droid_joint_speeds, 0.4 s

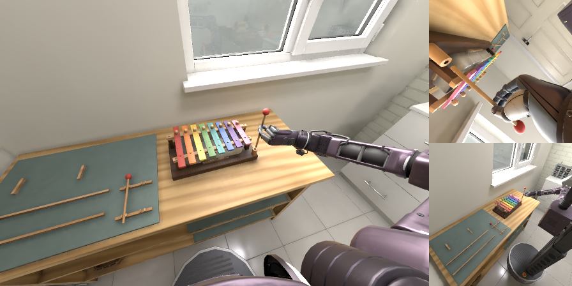R joints 113 84 -143 100 27 48 -42, 484 -288 190, 95 32 0, -32 95 0, 4, tips 13 30 104, 20 47 105, 5 47 105, -8 35 48, -18 34 44. Torso joints 609. Base. Head -13 47. Camera 128 -21 550, 66 -15 -73, -22 -97 0

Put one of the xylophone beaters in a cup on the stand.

[-0.10, -0.05, 0.00, -0.03, 0.10, 0.04, -0.12, 1.00, 0.000, 0.000, 0.000, 0.000, 0.000, 0.000, 0.000, 0.000, 0.000, 0.000, 0.000, 0.000, 0.000, 0.000, 0.000, 0.000, 0.000, 0.000, 0.000, 0.00, 0.00]
